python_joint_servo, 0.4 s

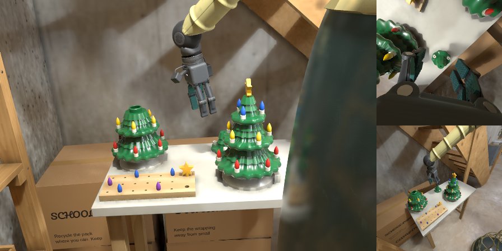R joints 130 7 20 83 -35 -58 125, 859 -165 183, -1 -18 -98, 100 -10 1, 70. Torso joints 620. Base. Camera -21 276 504, 85 -37 -36, -42 -91 -6
arm.servo_j([2.272, 0.119, 0.346, 1.445, -0.618, -1.011, 2.189])
arm.gripper.move(0.070)
torso.move(0.620)
base.move(0.000, 0.000, 0.000)

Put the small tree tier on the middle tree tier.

arm.servo_j([2.181, 0.256, 0.351, 1.446, -0.732, -0.903, 1.930])
torso.move(0.621)
